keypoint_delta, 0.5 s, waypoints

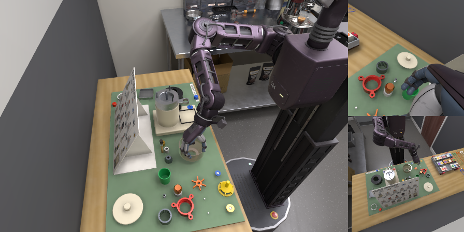R 67 653 432, 22 94 -25, -94 14 -30, 43, tips 13 12 104, 20 67 105, 5 67 105, -9 34 56, -18 33 50. Base. Camera 1665, -2 73 69, 100 2 0

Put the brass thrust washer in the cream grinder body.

R589551403459518575490503511t500500500i500500500m500499500r500500500l500500499 B500500500
